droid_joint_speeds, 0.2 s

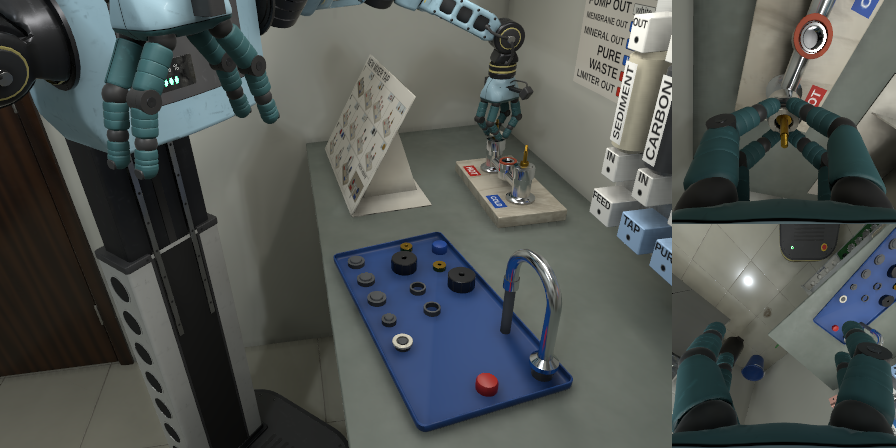R joints -22 134 47 119 -47 84 143, 366 -187 444, 0 0 -100, 0 100 0, 112, tips 19 -66 131, 19 66 131, -19 66 131, -19 -66 131. L joints 49 91 -84 59 -69 61 -154, 287 699 126, 0 0 -100, -44 -90 0, 5, tips 19 10 130, 19 -11 130, -19 -10 130, -19 10 130. Torso joints 828. Base. Camera 717 -435 586, -56 66 -51, 79 61 -7

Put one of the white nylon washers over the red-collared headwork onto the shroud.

[0.00, 0.00, 0.00, 0.00, 0.00, 0.00, 0.00, 0.00, 0.000, 0.000, 0.000, 0.000, 0.000, 0.000, 0.000, 0.000, 0.000, 0.000, 0.000, 0.000, 0.00, 0.00, 0.00, 0.00, 0.00, 0.00, 0.00, 0.97, 0.003, 0.016, 0.011, -0.010, -0.039, 0.016, -0.010, -0.035, 0.012, -0.010, 0.035, 0.011, 0.000, 0.000, 0.000, 0.00]
